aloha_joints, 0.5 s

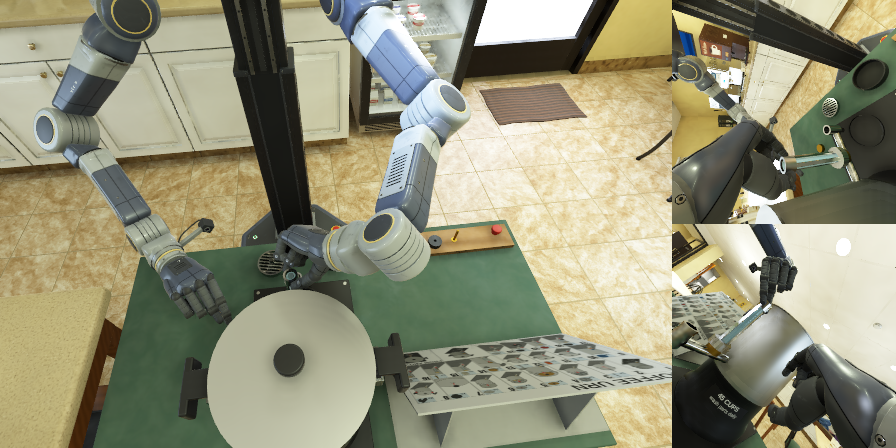R joints 62 45 -110 80 36 20 -1, 569 -83 185, 68 41 -61, 39 50 77, 30, tips 15 15 124, 15 78 125, 7 44 74, -10 40 66, -21 39 59. L joints 21 71 -66 48 109 -100 -143, 543 58 274, 21 -54 -82, 93 36 0, 10, tips 15 -30 124, 15 -65 125, 7 -45 63, -10 -42 56, -22 -42 51. Torso joints 649. Base. Camera 830 113 807, -59 4 -81, 10 100 -2
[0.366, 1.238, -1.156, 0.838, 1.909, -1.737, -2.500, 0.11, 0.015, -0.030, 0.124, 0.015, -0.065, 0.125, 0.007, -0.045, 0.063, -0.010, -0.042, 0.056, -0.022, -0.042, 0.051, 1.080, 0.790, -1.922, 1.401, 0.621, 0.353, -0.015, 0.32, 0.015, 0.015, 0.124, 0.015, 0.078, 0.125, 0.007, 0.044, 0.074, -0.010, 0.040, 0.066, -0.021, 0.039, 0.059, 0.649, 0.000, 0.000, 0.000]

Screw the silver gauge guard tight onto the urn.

[0.362, 1.242, -1.156, 0.834, 1.906, -1.740, -2.499, 0.16, 0.015, -0.026, 0.124, 0.015, -0.068, 0.125, 0.007, -0.044, 0.065, -0.010, -0.041, 0.057, -0.022, -0.041, 0.052, 1.080, 0.790, -1.923, 1.400, 0.621, 0.354, -0.014, 0.31, 0.015, 0.016, 0.124, 0.015, 0.077, 0.125, 0.007, 0.044, 0.074, -0.010, 0.040, 0.066, -0.021, 0.039, 0.058, 0.649, 0.000, 0.000, 0.000]
